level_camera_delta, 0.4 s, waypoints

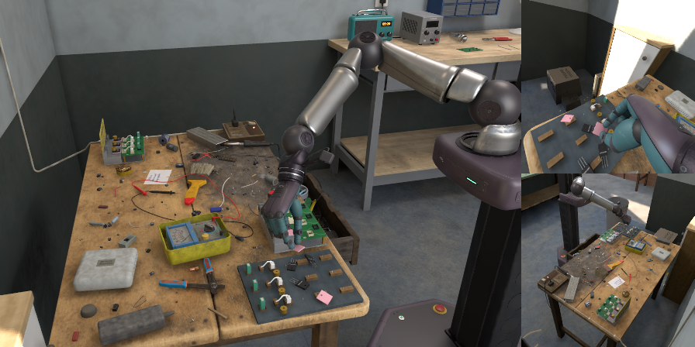R 68 615 855, 26 93 -27, -70 -2 -71, 1, tips 14 34 124, 16 56 126, 7 45 65, -10 42 58, -22 42 53. Base. Camera 714, 0 46 89, 100 1 0

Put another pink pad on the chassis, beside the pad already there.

R484501613505425512499t501509497i501491497m500500500r500500500l500500500 B500500500
